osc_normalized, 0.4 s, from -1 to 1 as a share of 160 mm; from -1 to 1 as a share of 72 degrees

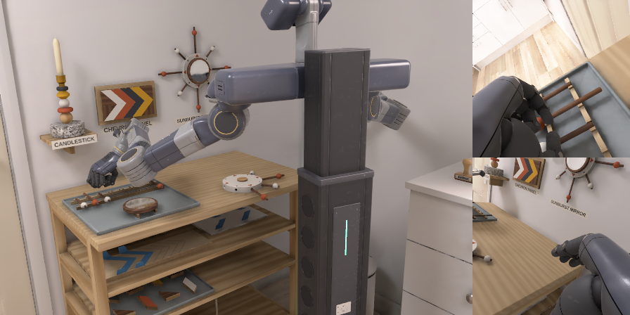R 545 -374 183, -7 59 -80, 64 64 42, 96, tips 15 -12 123, 21 106 124, 4 106 125, -13 107 122, -28 104 102. L 507 533 53, 12 10 -99, 26 -96 -7, 2, tips 18 -34 106, 19 -59 108, 7 -43 74, -10 -40 66, -22 -39 60. Base. Camera -1068 642 580, 90 -35 -27, -37 -93 -3

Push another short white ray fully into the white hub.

[0.000, 0.000, 0.000, 0.000, 0.000, 0.000, -1.00, 0.000, 0.000, 0.000, 0.000, 0.000, 0.000, 0.000, 0.000, 0.000, 0.000, 0.000, 0.000, 0.000, 0.000, 0.000, 0.020, 0.010, -0.180, 0.000, 0.000, 0.000, 0.96, 0.000, 0.000, 0.000, 0.000, 0.000, 0.000, 0.000, 0.000, 0.000, 0.000, 0.000, 0.000, 0.000, 0.000, 0.000, 0.000, 0.000, 0.000]
